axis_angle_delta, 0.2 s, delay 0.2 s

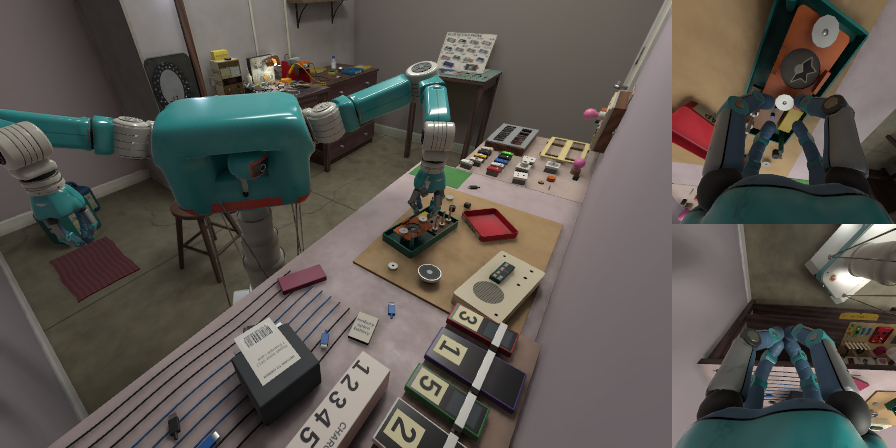R 369 -318 177, 0 1 -100, 3 100 1, 5, tips 0 -9 124, 9 0 124, 0 9 123, -9 0 123. L 314 506 94, 1 0 -100, 17 -99 0, 33, tips 0 24 123, 23 0 123, 0 -23 123, -23 0 123. Base. Camera 984 138 598, -79 13 -60, 18 98 -2

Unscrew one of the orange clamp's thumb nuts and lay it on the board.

right gripper: 0.4; thumb: 0.0 0.0 0.0; index: 0.0 0.0 0.0; middle: 0.0 0.0 -0.1; ring: 0.0 0.0 0.0
left position: 0.0 -0.2 -2.4; rotation: 0.00 0.01 -1.00 11.8; gripper: 3.3; thumb: 0.0 0.0 0.0; index: 0.0 0.0 0.0; middle: 0.0 0.0 0.0; ring: -0.1 0.0 0.0
base: 0.0 0.0 0.0
